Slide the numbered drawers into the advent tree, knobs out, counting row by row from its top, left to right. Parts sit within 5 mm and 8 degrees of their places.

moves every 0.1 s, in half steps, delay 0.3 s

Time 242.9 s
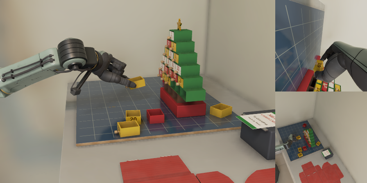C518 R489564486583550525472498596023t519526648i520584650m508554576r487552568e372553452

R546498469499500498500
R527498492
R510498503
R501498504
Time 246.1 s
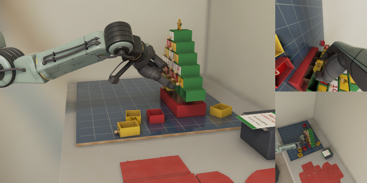C518 R520560470576564515481500598027t519524648i520586650m508554576r487552568e403540446

R488500498501500502500i500501500
R470500495m500500507r500499506
R459504499m500500507r500499506
R458514514r500499505
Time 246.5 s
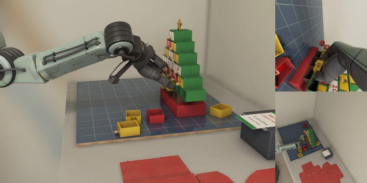C518 R520560470576564515481500598029t519523648i520589650m508553578r487551570e403540446

R471516529m500500504r500499504
R485514538r500499502
R502508533
R518500519
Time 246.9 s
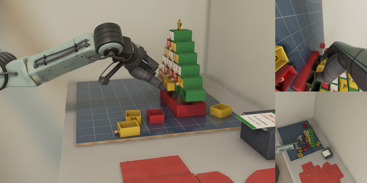C518 R513561470575564515481500598029t519522648i520589650m508552587r487549577e397544447

R524496508
R523496504
R519498503
R512498504
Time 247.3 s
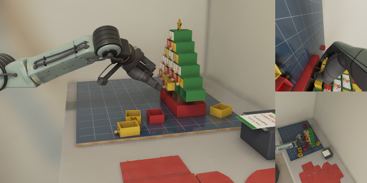C518 R512563478575564515481500598029t519522648i520589650m508552589r487548580e396545450

R505500502
hold
R500500500
Rt501501500
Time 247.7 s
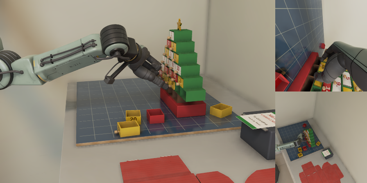C518 R516562478575564515481500598030t519522648i520589650m508552589r487548580e399543450

hold
R490500497499502503500t500502500i500498500
R472498494498506505500t500505499i500495499m500500499r500500499
R461498488499516513500t500509499i501491499m500500496r500500496
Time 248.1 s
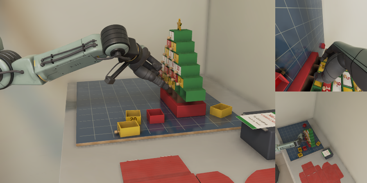C518 R516563478575564515481500598030t519522648i520589650m508552589r487548580e400543450

R467496476498534527500t500500501i500501500m500500501r500500501
R475496469500546537500t500497501r500500501
R480496467504552542500
R484498465507554545500
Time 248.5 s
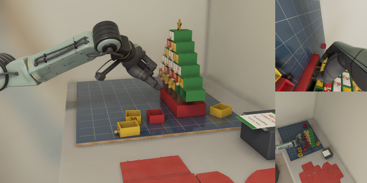C518 R510563476571570507491499600021t520528648i520583649m508552587r487548577e395545450

R489496466511556545500
R491496467517556543500
R490498465520556539500
R490500463526556537500
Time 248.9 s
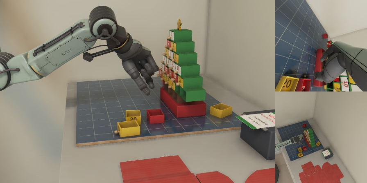C518 R505563467543589487531499595028t520523649i520588650m508552590r487548579e396545451

R489500461528554534500
R488500459531554531500
R488502458536556526500
R485504456539556523500
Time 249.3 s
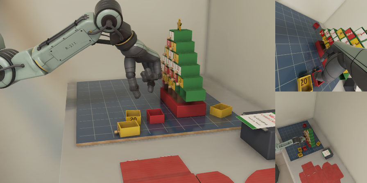C518 R501563460512599490564500577028t520523649i520589650m508552590r487548579e401542449

R482506454540554519500
R478510451540552514500
R478514451538550509500
R480518461532540505500
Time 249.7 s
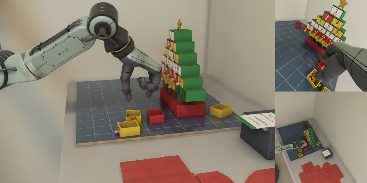C518 R497564451491597522592500539028t520523649i520589650m508552590r487548579e400542443

R488520481518522502500
R498518494505508502500
R500510500500502500500
hold
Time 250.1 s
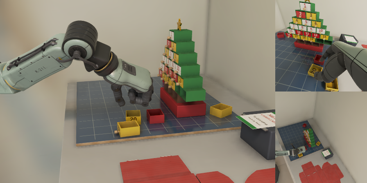C518 R493566443497587549600500506028t520523649i520589650m508552590r487548579e390546440

R500500500500500500500
hold
hold
R501516502
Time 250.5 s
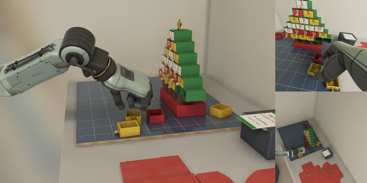C518 R493568443498587550600500504028t520523649i520589650m508552590r487548579e388547440

R501530502
R498534501
R498530501
R500522500
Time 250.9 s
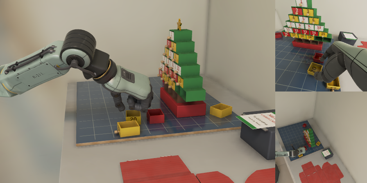C518 R493570443498587550600500504028t520523649i520589650m508552590r487548579e388547440

R500514500
hold
hold
R500500500
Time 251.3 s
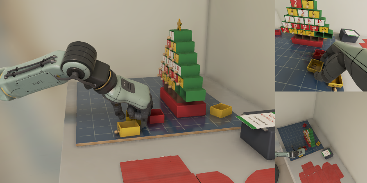C518 R493576443498587550600500504028t520523649i520589650m508552590r487548579e387548441

hold
Rt500503500i500499500
Rt500506500i500496500
R500502500t500506500
Rt500505500i500496500
Rt500503499m500500499
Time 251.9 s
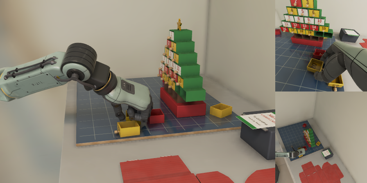C518 R493577443498587550600500504027t520524649i520588650m508552590r487548579e387548441

R500502500t500507499i501494499m500500497r500500498
Rt500510498i501490498m500499496r500500496
Rm500500496
R500496500t500511498i501490498m500500496r500500496
R500476500m500500496r500500497
R501456502500504500500m500500496r500500497
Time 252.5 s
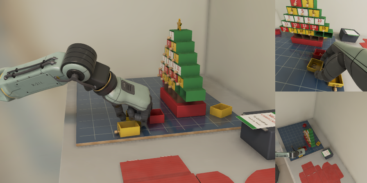C518 R493577443498587550600500504022t520528649i520586650m508552587r487548578e387548441

R504452505504528499500m500500496r500501497
R507460512508552499500
R509472518510562498500t501511498m500500496r500501497
R513482521507562497500
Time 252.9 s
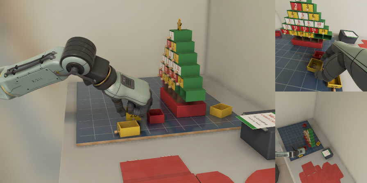C518 R493572443498587550600500503022t519528649i520586650m508552582r487548573e387548441

R513490521507558495500m500501497r500501497
R513492521507554495500
R513494521507552495500
R513494521504552494500m500501499r499502499
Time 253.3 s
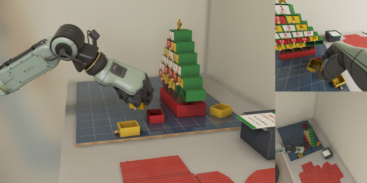C518 R496565446522583551592500460022t519528649i520586650m508552578r487550570e378552448

R513494521504550494500
R514494520504550494500
R516496519504552494500
R519496520503552492500
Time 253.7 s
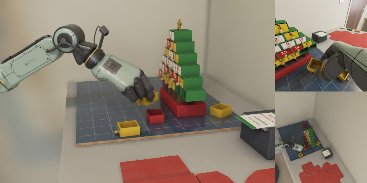C518 R499564450541580543572500430022t519528649i520586650m508553576r487550568e372553454

R524494523502552493500
R529494523502550493500
R528496517500536496500
R525500509499518498500
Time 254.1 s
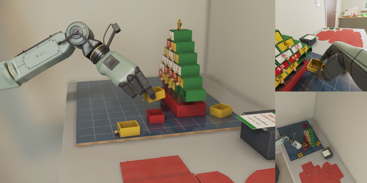C518 R503562453559577526539500408023t519528649i520586650m508554576r486552567e376552459

hold
R502498499
hold
R500500500
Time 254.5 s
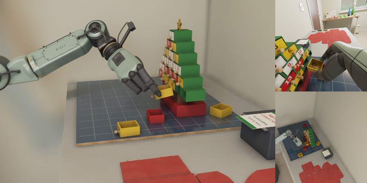C518 R510561457568573505508499400023t519528649i520586650m508554576r486552567e386549465

R503502501
R512498502502500499500
R518496502
R515496500502502499500
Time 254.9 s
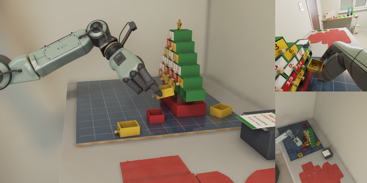C518 R511561457568573505508500400023t519528649i520586650m508554576r486552567e387548465

R510500503
R505506507501500502500
R503510507
R506504504500498504500
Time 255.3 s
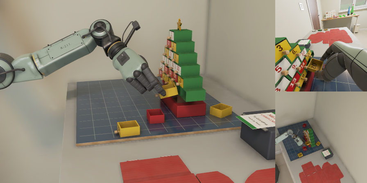C518 R514561457568573506507501400023t519528649i520586650m508554576r486552567e389547465

R513496501499496509500
R523486497498492518500
R531482496498488522500
R539486500498486522500
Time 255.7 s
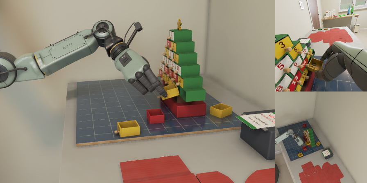C518 R515562458567574506508501400023t519528649i520586650m508554576r486552567e391547466

R537492500497488519500
R522494500
R504498500501498502500
hold
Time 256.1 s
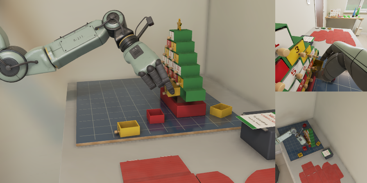C518 R521559458554583510516501401023t519528649i520586650m508554576r486552567e401541466

hold
Rt501507499i501493499
Rt500502500i500498500
Rt500499500i500501500
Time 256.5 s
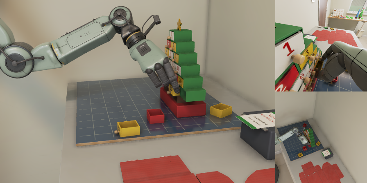C518 R523559458550586511519501402023t519528649i520586650m508554576r486552567e405539466

hold
Rt500499500i500501500
Ri500501500
Rt500497500i500503500
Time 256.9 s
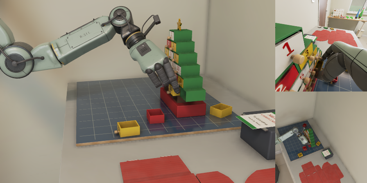C518 R523559458550586511519501402024t519527649i519587650m508554576r486552567e405539466

hold
Ri500501500m500500501r500499501
Rt500498500m500499506r500498505
R497500499i500499500m500499507r501497508
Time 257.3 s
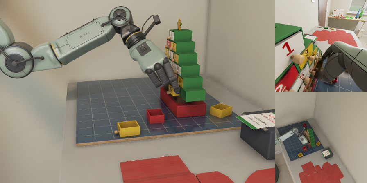C518 R523559458551586511519501402027t519526649i519589650m508554576r486552567e405539466

R480500497498500501500m500500507r501497508
R464502491m500500507r500499506
R465510477498500501500m500500506r500500505
R477516464m499499505r500500503
